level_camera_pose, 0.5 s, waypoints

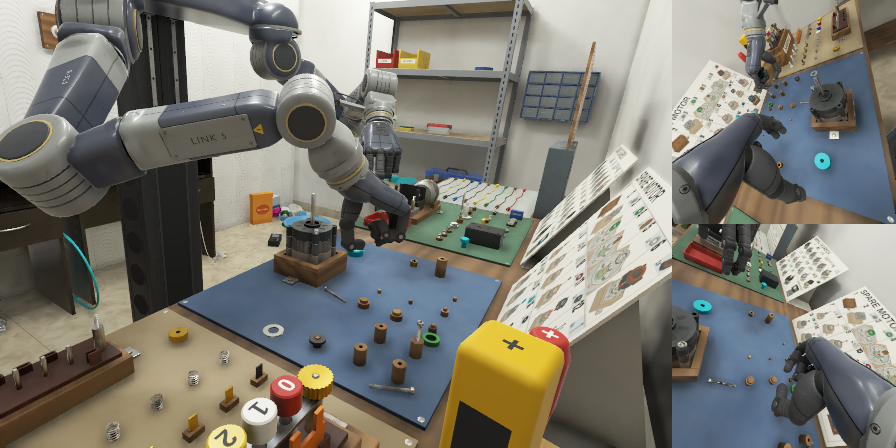R 66 217 537, 2 100 7, 88 -5 46, 9, tips 17 30 106, 18 64 107, 6 44 74, -9 40 66, -21 39 59. L 84 179 802, 0 100 0, -4 0 100, 86, tips 15 4 124, 24 -97 125, 7 -97 125, -10 -40 66, -21 -39 59. Base. Camera 332, 2 32 95, 100 -6 0
R516554384502600507588495546009t500500500i500500500m500500500r500500500l500500500 L521545450500600500496500600086t500500500i500500500m500500500r500500500l500500500 B500500500

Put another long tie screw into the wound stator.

R532564362500600501585499553009 L521545451
